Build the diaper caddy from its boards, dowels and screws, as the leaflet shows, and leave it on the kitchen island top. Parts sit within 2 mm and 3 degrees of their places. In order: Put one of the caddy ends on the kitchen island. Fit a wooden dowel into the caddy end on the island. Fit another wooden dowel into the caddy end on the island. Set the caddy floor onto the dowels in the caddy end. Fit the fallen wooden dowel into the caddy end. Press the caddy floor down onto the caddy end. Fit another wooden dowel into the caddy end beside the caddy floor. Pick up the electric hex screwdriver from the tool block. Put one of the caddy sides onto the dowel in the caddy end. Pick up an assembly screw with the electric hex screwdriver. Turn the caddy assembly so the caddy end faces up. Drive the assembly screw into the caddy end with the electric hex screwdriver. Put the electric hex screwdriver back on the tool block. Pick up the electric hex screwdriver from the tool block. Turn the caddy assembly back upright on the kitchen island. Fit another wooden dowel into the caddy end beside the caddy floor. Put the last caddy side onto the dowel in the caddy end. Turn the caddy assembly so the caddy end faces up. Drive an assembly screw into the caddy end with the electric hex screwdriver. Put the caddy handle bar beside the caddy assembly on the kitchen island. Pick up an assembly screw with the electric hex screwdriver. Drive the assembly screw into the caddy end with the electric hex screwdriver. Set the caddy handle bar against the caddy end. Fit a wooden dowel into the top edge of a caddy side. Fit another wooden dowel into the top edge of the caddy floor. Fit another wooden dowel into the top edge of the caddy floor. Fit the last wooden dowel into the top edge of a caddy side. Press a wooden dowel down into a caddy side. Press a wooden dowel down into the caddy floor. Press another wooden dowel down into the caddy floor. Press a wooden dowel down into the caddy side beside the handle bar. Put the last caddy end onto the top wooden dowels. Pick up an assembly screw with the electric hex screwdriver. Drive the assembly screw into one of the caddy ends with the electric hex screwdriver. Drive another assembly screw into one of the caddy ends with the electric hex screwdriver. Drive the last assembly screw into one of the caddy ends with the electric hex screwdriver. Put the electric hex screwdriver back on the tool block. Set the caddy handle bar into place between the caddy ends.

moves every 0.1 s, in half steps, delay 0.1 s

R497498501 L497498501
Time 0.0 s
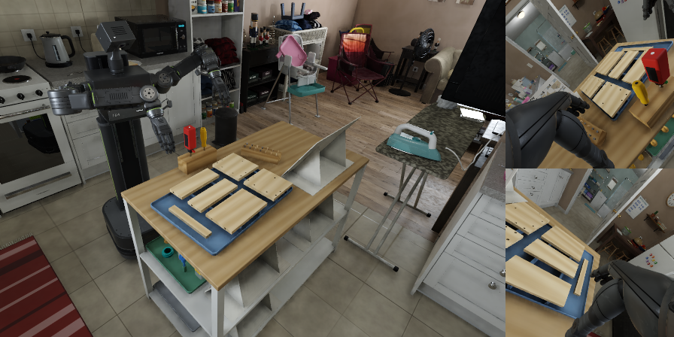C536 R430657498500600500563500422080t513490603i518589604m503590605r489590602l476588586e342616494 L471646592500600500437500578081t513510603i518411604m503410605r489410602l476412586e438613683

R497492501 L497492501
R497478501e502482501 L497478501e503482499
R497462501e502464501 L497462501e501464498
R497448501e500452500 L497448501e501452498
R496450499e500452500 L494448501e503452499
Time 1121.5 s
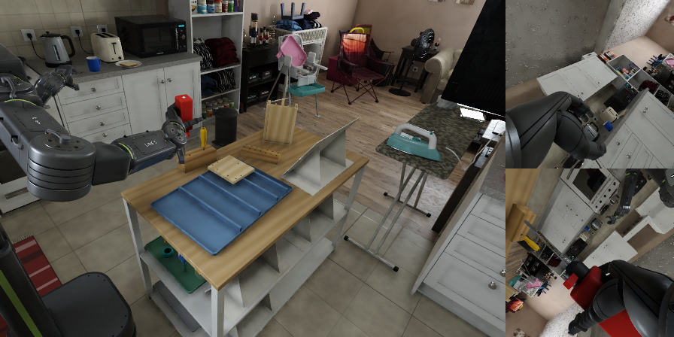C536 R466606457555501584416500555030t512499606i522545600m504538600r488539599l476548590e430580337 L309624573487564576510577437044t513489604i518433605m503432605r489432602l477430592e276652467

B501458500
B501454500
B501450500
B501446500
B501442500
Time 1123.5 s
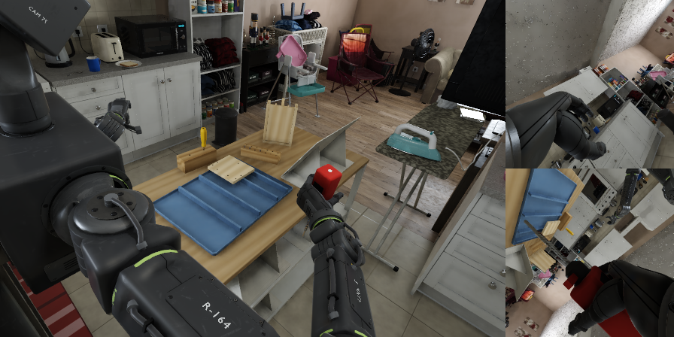C536 R558606374554501584416500554030t512499606i522545600m504538600r488539599l476548590e527580258 L401624490487564575511577437044t513489604i518433605m503432605r489432602l477430592e370652387

B501456500
B501460500
B502464500
B501469500
B501475500
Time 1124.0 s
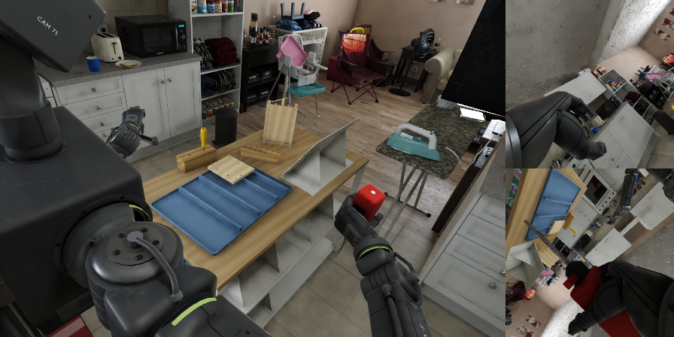C536 R576607360554502584416499554030t512499606i522545600m504538600r488539599l476548590e543580246 L419624476486564575510577437044t513489604i518433605m503432605r489432602l477430592e388652375

B500481501
B500487501
B500493500
hold
hold
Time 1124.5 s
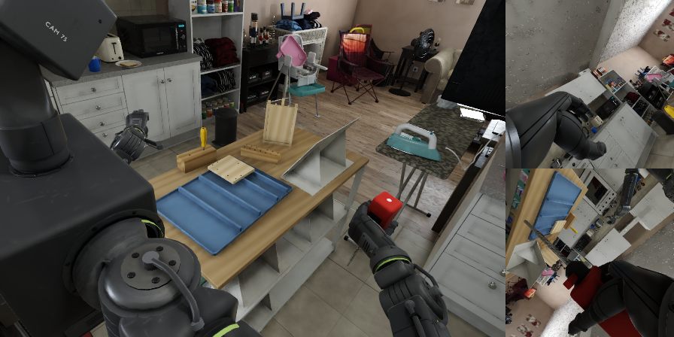C536 R579606356554502584416500554030t512499606i522545600m504538600r488539599l476548590e548580242 L422624472486564575511577437044t513489604i518433605m503432605r489432602l477430592e392652371

hold
hold
hold
hold
hold
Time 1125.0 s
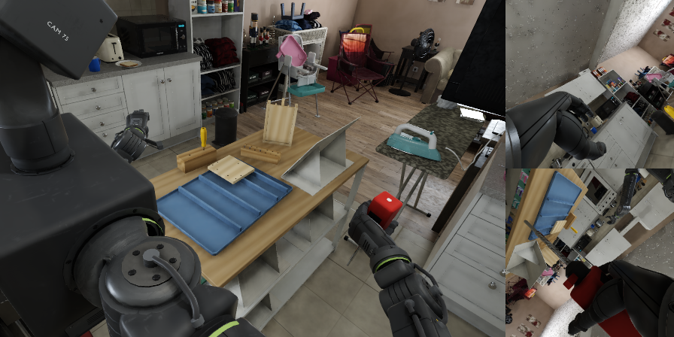C536 R579606356554502584416500554030t512499606i522545600m504538600r488539599l476548590e548580242 L422624472487564575511577437044t513489604i518433605m503432605r489432602l477430592e392652371

hold
hold
hold
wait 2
B500498503
B500494509
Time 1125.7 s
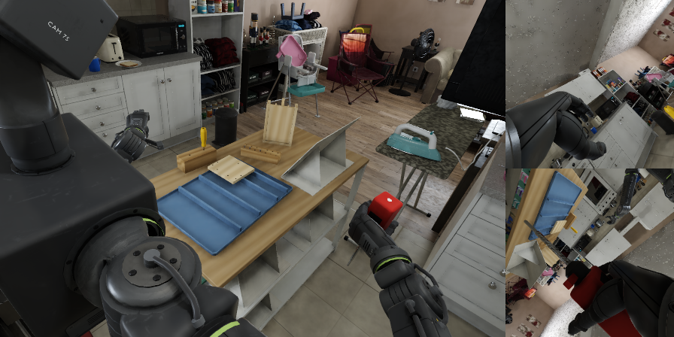C536 R579606357554502584416500554030t512499606i522545600m504538600r488539599l476548590e548580242 L422624472487564575511577437044t513489604i518433605m503432605r489432602l477430592e392652370

B500490517
B501485524
B501481531
B501477537
B501473543
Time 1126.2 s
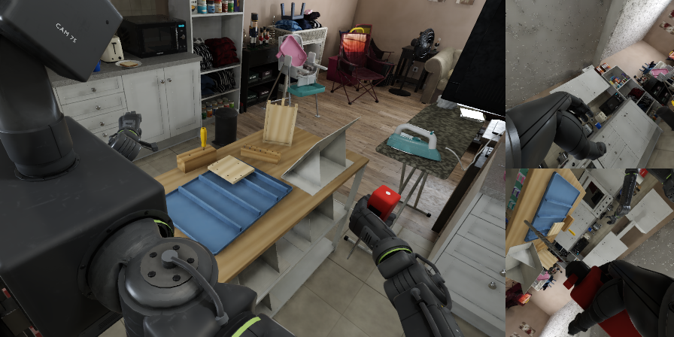C536 R580606364547502588412500547030t512499606i522545600m504538600r488539599l476548590e561580248 L414624466480564574516577438044t513489604i518433605m503432605r489432602l477430592e393652361

B502469549
B502466555
B503463561
B503460566
B504457570
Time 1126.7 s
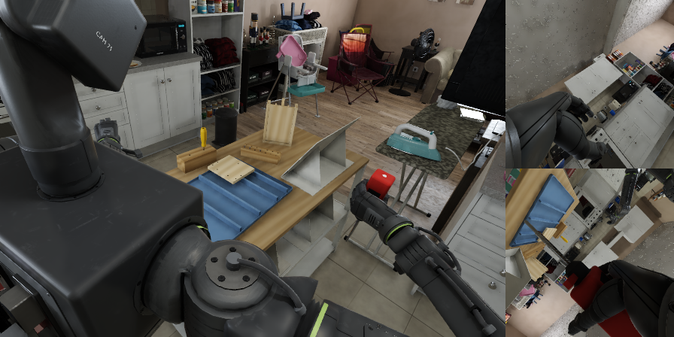C536 R582606380529502596404500529030t512499606i522545600m504538600r488539599l476548590e586580264 L399624448466564569528577442044t513489604i518433605m503432605r489432602l477430592e399652340

B504454574
B504452578
B504450581
B505449584
B505447586
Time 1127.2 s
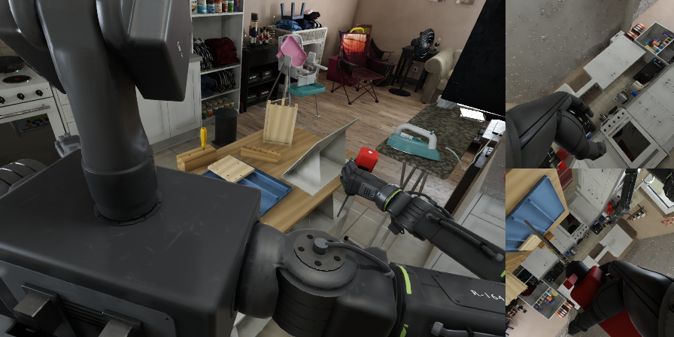C536 R578606404502502600400500502030t512499606i522545600m504538600r488539599l476548590e615580294 L383624418449564557543577452044t513489604i518433605m503432605r489432602l477430592e414652314

B505447587
B505446587
B505446587
B505446587
B505447587
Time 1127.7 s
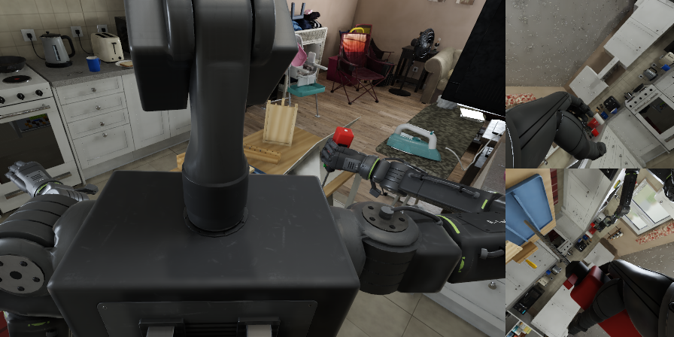C536 R566606428470502595405500470030t512499606i522545600m504538600r488539599l476548590e636580336 L377624381433564538556577468044t513489604i518433605m503432605r489432602l477430592e439652292

B505448585
B505449583
B504450580
B504452577
B504455574
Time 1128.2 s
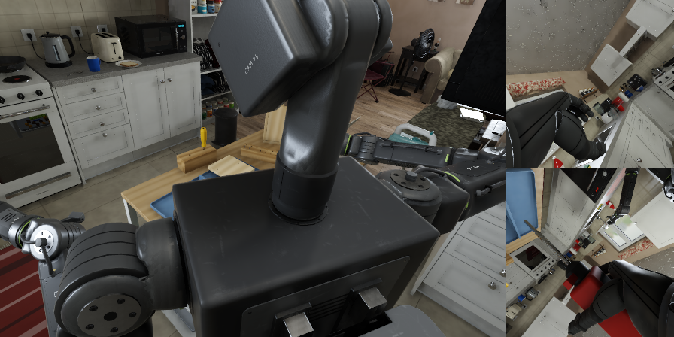C536 R548606447443502582418500443030t512499606i522545600m504538600r488539599l476548590e642580379 L382624346425564516563577486044t513489604i518433605m503432605r489432602l477430592e467652279

B504458570
B503460565
B502463559
B502467554
B502471548
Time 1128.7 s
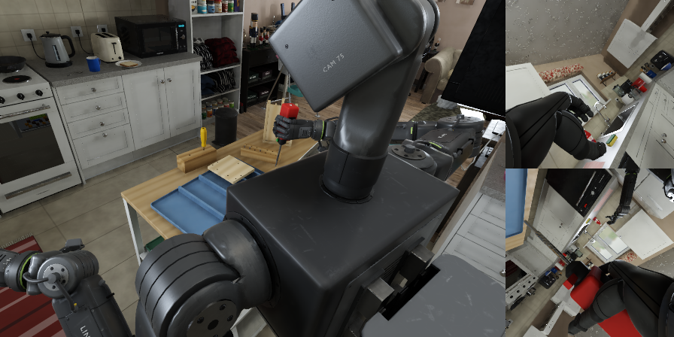C536 R530607458425502566434500425030t512499606i522545600m504538600r488539599l476548590e638580413 L393624319423564498564577501044t513489604i518433605m503432605r489432602l477430592e491652275

B501474542
B501478536
B501482530
B501486523
B500490515
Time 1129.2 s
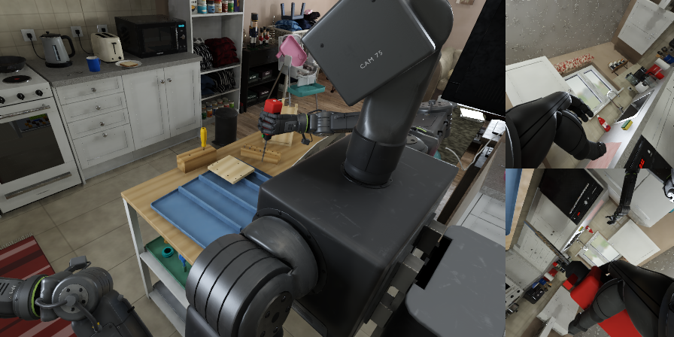C536 R519606461417502555445500417030t512499606i522545600m504538600r488539599l476548590e633580430 L402624306424564487563577510044t513489604i518433605m503432605r489432602l477430592e504652275

B500495508
B500496500
B502489488
B504478475
B505466463
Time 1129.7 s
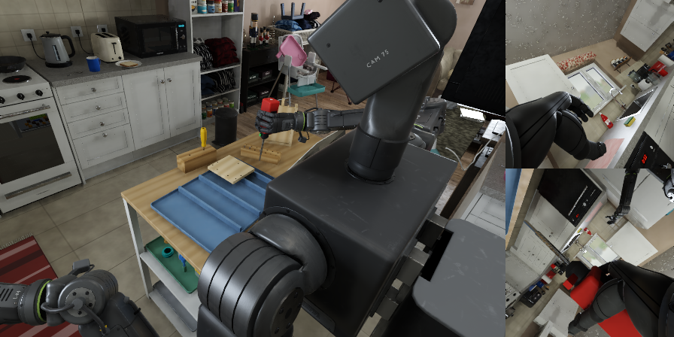C536 R521606464417502555445500417030t512499606i522545600m504538600r488539599l476548590e638580433 L403625308425565488564576510044t513489604i518433605m503432605r489432602l477430592e506652281

B506456453
B507448444
B507443438
B507441436
B507441436
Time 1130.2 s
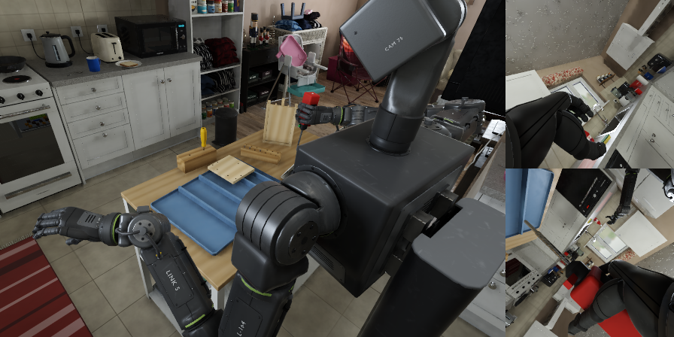C536 R566607491429502570430500429030t512499606i522545600m504538600r488539599l476548590e676580437 L421624361423564502564577497044t513489604i518433605m503432605r489432602l477430592e516652314

B507444439
B507449445
B506457453
B505467464
B503478476
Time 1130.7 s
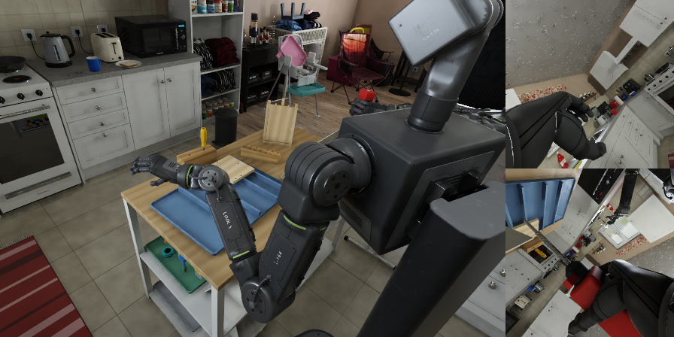C536 R617607508444502583417499444030t512499606i522545600m504538600r488539599l476548590e711580434 L448624409425564517562577485044t513489604i518433605m503432605r489432602l477430592e530652343

B502489488
B504493491
B510487483
B517475468
B524463454
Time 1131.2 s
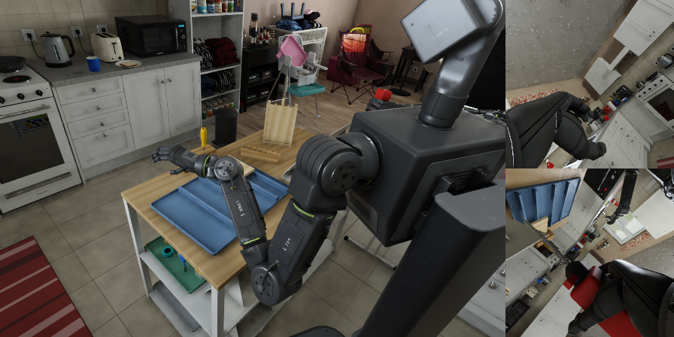C536 R629605510449501586414501449030t512499606i522545600m504538600r488539599l476548590e721580433 L455625422427565522562576481044t513489604i518433605m503432605r489432602l477430592e535652355

B529454444
B533448437
B534446433
B534446432
B532449435
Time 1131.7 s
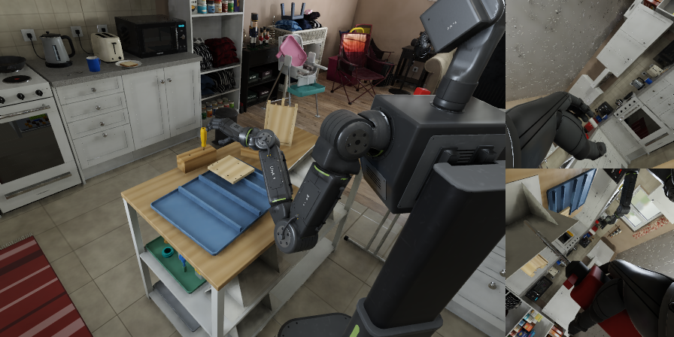C536 R682607527469502595405500469030t512499606i522545600m504538600r488539599l476548590e754580429 L493624479433564537556577468044t513489604i518433605m503432605r489432602l477430592e555652395

B529454442
B524462453
B518472465
B511484479
hold
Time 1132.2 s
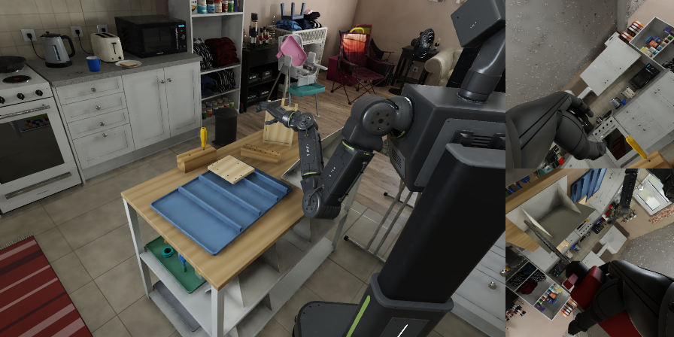C536 R725607530486502599401499486030t512499606i522545600m504538600r488539599l476548590e775580421 L530624515440564548549577459044t513489604i518433605m503432605r489432602l477430592e573652418

hold
hold
hold
hold
hold
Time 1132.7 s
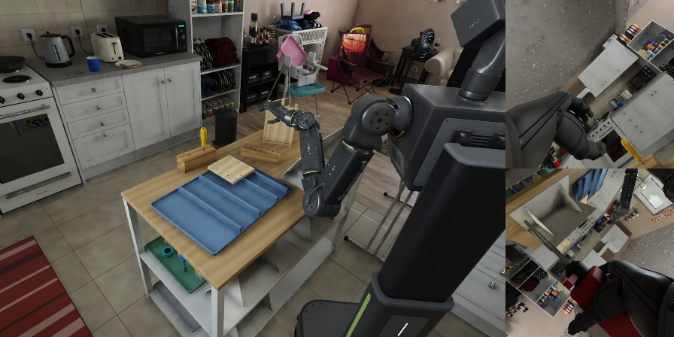C536 R724606529487501599401500487030t512499606i522545600m504538600r488539599l476548590e775580422 L529625515441564549549577459044t513489604i518433605m503432605r489432602l477430592e573652419

hold
hold
hold
hold
hold
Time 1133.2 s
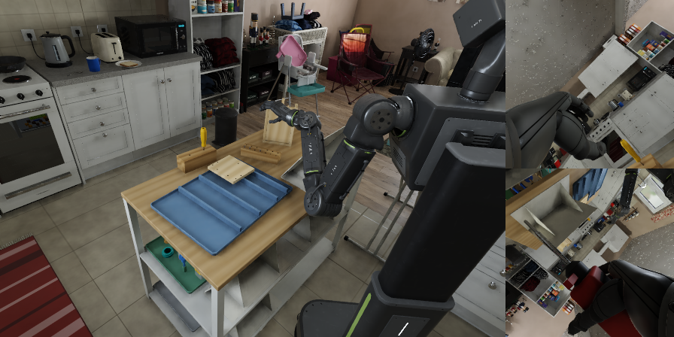C536 R724606529487502599401500487030t512499606i522545600m504538600r488539599l476548590e775580422 L530624515441564549549577459044t513489604i518433605m503432605r489432602l477430592e573652419

hold
R499500497 L499502497
R498506496e500510500 L498510496e500510500
R498520496e500524500 L498522496e499524502
R497536498e500540500 L497538498e499540502
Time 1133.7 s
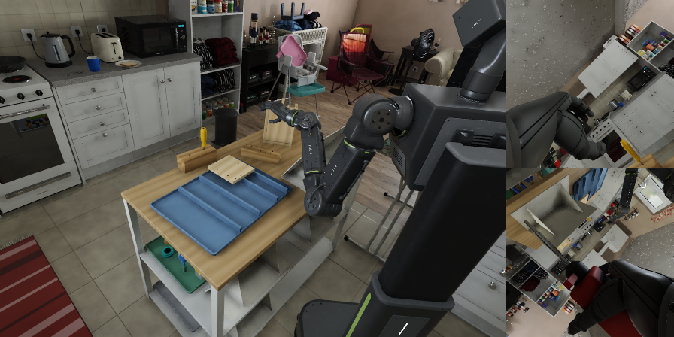C536 R725607529487502599401500487030t512499606i522545600m504538600r488539599l476548590e775581422 L530625515441564549549577459044t513489604i518433605m503432605r489432602l477430592e573654419

R497550498e501550503 L498552499e502550501
R497562498e499554504 L498564499e505554496
R497560498e499554504 L498562499e505554496
R498556496e501552503 L498556496e504552498
R498550496e499552502 L498552496e500552500
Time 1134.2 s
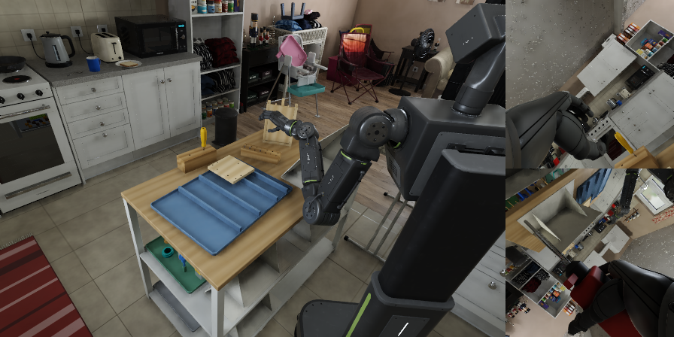C536 R724619529487502599401500487030t512499606i522545600m504538600r488539599l476548590e775592422 L530637516441564549549577459044t513489604i518433605m503432605r489432602l477430592e574665418

R498550496e499552502 L498552496e500552500
R497548498e499552502 L497552498e500552500
R498548499e501552503 L497552498e500552500
R498548499e499552502 L497550498e499552502
R497550498e500552500 L499552497e499552502
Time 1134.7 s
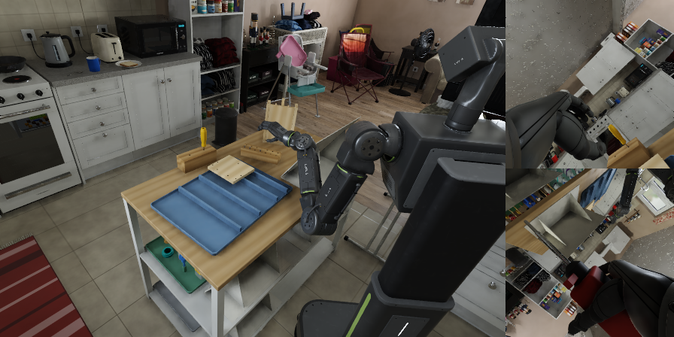C536 R724630529487502599401500487030t512499606i522545600m504538600r488539599l476548590e775604422 L530648515441564549549577459044t513489604i518433605m503432605r489432602l477430592e574676418

R497548498e500552500 L499550497e499552502
R497548498e500552500 L499550497e499552502
R498546496e500552500 L497548498e498552503
R498540496e499552497 L497542498e495552507
R498528496e499542497 L497530498e494544508
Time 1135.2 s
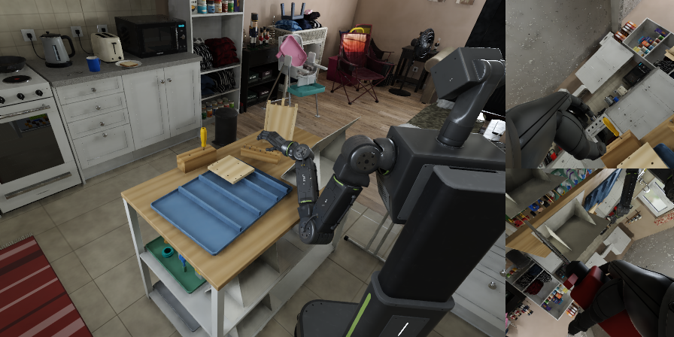C536 R724641529487502599401500487030t512499606i522545600m504538600r488539599l476548590e775615422 L530659515441564549549577459044t513489604i518433605m503432605r489432602l477430592e574687418

R498514499
hold
hold
hold
L498506499
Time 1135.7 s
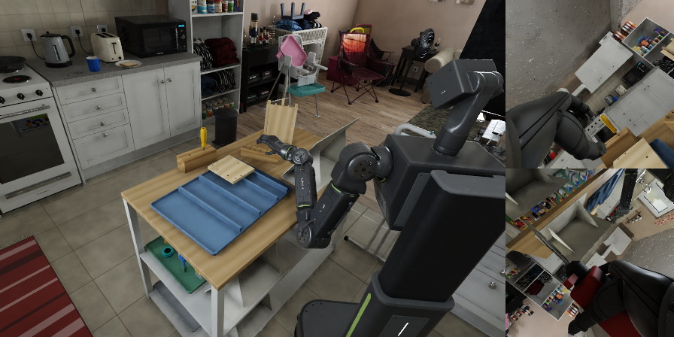C536 R724644529487502599401500487030t512499606i522545600m504538600r488539599l476548590e775618422 L530662515441564549549577459044t513489604i518433605m503432605r489432602l477430592e573690419

L494522505
L487544515e505502496
L477570526e493498495
L472592534e488498499
L468604539e495500507
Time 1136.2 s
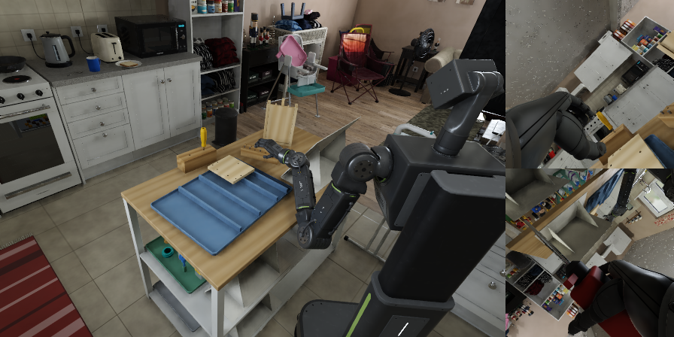C536 R725644529487502599401500487030t512499606i522545600m504538600r488539599l476548590e775618422 L527672520441564549549577459044t513489604i518433605m503432605r489432602l477430592e573690418

L468606539501500498500e509504518
L472594534e515504525
L476580527e513504524
R498498496 L482558519e502500518
L486540513e492498512
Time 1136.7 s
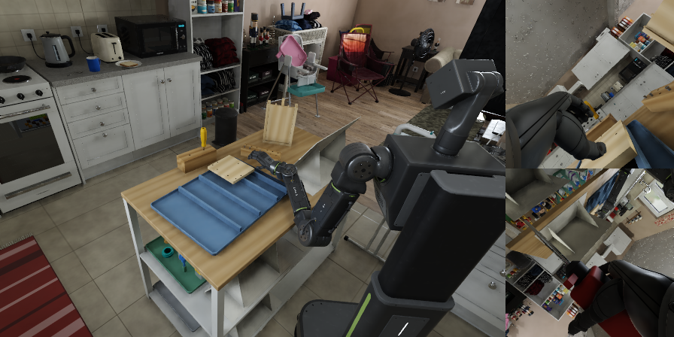C536 R724644529487502599401500487030t512499606i522545600m504538600r488539599l476548590e775618422 L521691527441564549550577459044t513489604i518433605m503432605r489432602l477430592e575691422

L493522507e491498506
hold
hold
hold
hold
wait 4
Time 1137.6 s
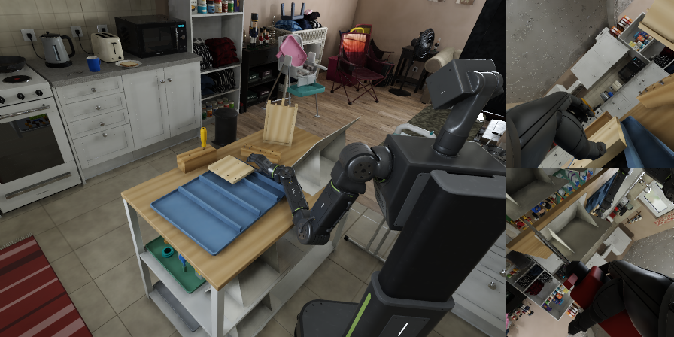C536 R724644529487502599401500487030t512499606i522545600m504538600r488539599l476548590e775618422 L521694528441564549550577459044t513489604i518433605m503432605r489432602l477430592e573690423

L496508499
L491518503
L485532507
L482540509
L476542513
L473538515
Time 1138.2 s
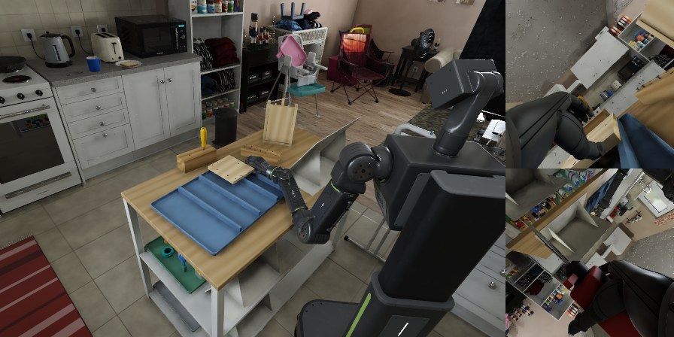C536 R724644529487502599401500487030t512499606i522545600m504538600r488539599l476548590e775618422 L518700530441564549550577459044t513489604i518433605m503432605r489432602l477430592e574690426

L471530517
L474522516
L481514514
L486508510
hold
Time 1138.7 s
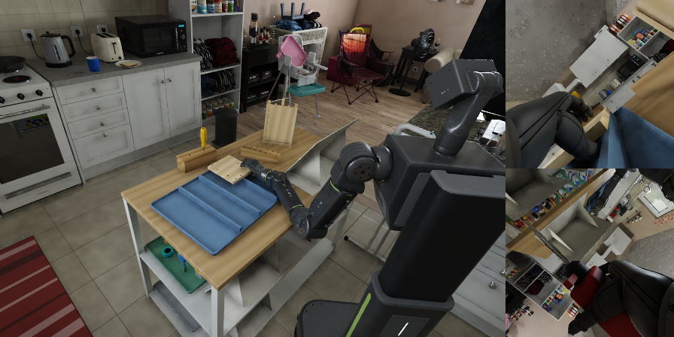C536 R724644529487502599401500487030t512499606i522545600m504538600r488539599l476548590e775618422 L513705534441564549550577459044t513489604i518433605m503432605r489432602l477430592e572690430

hold
hold
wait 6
Lt500495500i500505500m500505500r500505500l500505500
hold
Li500505500m500505500r500505500l500505500
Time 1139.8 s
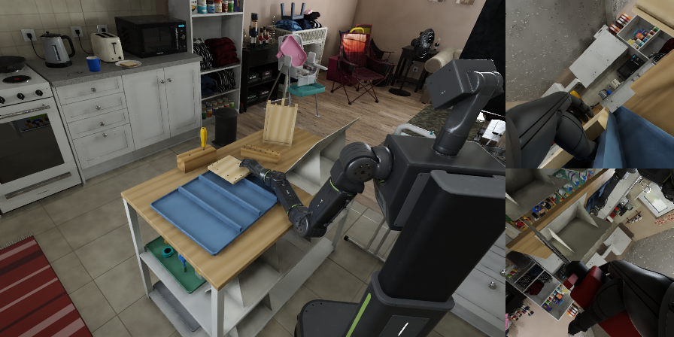C536 R724644529487502599401500487030t512499606i522545600m504538600r488539599l476548590e775618422 L513706534441564549550577459038t513486604i518436605m503436605r489435602l477434592e572690431

Lt500496500i500506500m500505500r500506500l500505500
Lt500496500i500505500m500505500r500506500l500505500
Lt500501500i500506500m500505500r500506500l500505500
Li500501500m500505500r500506500l500505500
Lt501484497i500509498m500504499l500505500
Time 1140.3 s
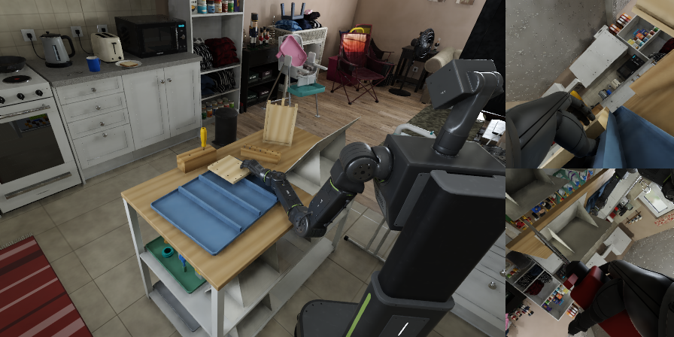C536 R724644529487502599401500487030t512499606i522545600m504538600r488539599l476548590e775618422 L513706534441564549550577459032t513485604i518441606m503441606r489443603l477441592e572690431

Lt502472492i499513496m500506497
Lt502476494i499511497r500504499
L497496498i499513496m500509497r501507498l500503500
L496488499i500515496m501511497r501509497l500502500
L496472499t501483495i500516495
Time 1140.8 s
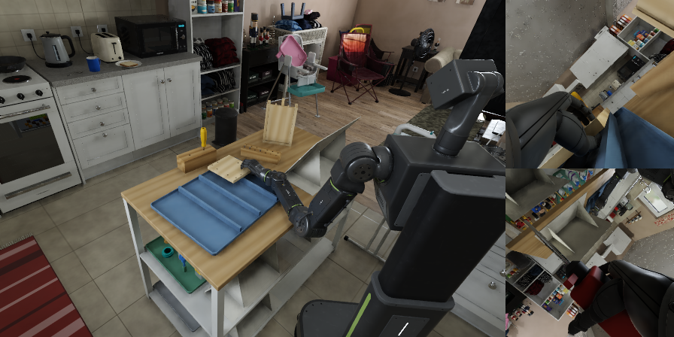C536 R725644529487502599401500487030t512499606i522545600m504538600r488539599l476548590e775618422 L513705534440563549549577459023t513476603i517442605m503441605r489443603l477446592e572690431

L494456501t501482494i500516495
L491444503t501481494
L487436508t501481494i499516495m500510496l500501500
L485432511t501480493i499515495m500509497r500505498l500502500
L480432515t501478492i499516495m500508498r500504499l500503500e461484517
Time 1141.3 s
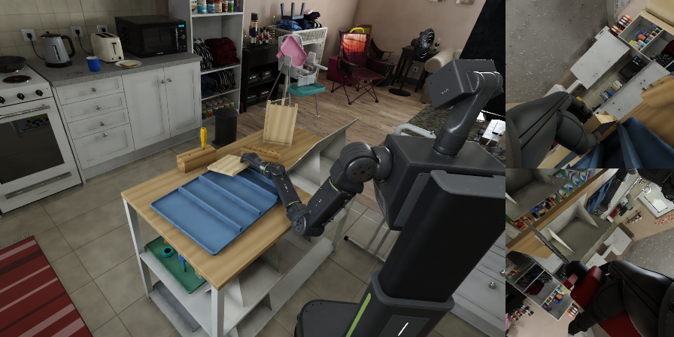C536 R724644529487502599401500487030t512499606i522545600m504538600r488539599l476548590e775618422 L511693535441564549549577459012t514473603i518448604m504448603r490450601l477447592e569688432

L477436516t502476490i499517494m500507498l500503500
L473440518t502475489i499518493m500507498l500503500
L472444519t502474488i499520492m500509497r500503499l500503500
L471448521t501473488i499522491l500503500
L474446521t501472486i498523490m500510496
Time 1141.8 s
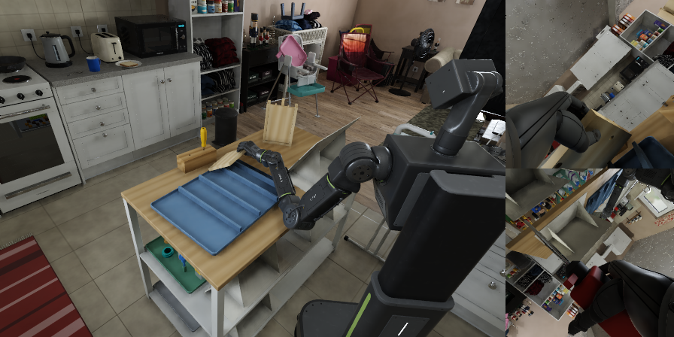C536 R724644529487502599401500487030t512499606i522545600m504538600r488539599l476548590e775618422 L505681540441565549550576459009t514471603i521449605m503450604r490451601l476451592e561685437

L478438514t501470485
L487428508i498524489r501503499
L493426503t501470484i500525488r500501500
L498432499t501469483i501526487m502510495e472480512
L499448497e477484508
